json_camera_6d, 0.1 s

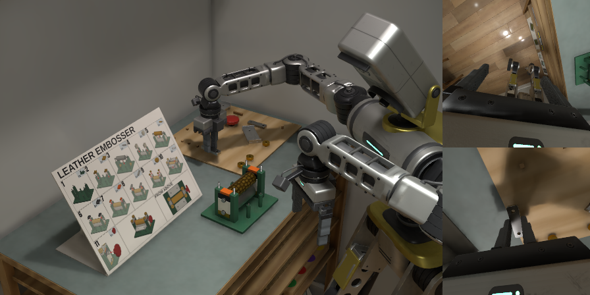R -35 -3 1924, 0 85 52, 66 -39 64, 21. L 189 161 1252, 1 86 51, -32 -48 81, 110. Base. Camera 1045, -1 -86 -51
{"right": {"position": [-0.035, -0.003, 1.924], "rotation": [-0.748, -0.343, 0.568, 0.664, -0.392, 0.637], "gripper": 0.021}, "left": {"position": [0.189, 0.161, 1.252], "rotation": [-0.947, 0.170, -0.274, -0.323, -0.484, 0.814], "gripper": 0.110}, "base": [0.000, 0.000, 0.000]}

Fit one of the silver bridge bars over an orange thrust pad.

{"right": {"position": [-0.008, -0.005, 1.873], "rotation": [-0.765, -0.328, 0.554, 0.644, -0.395, 0.655], "gripper": 0.000}, "left": {"position": [0.189, 0.161, 1.252], "rotation": [-0.947, 0.169, -0.274, -0.322, -0.484, 0.813], "gripper": 0.110}, "base": [0.000, 0.000, 0.000]}
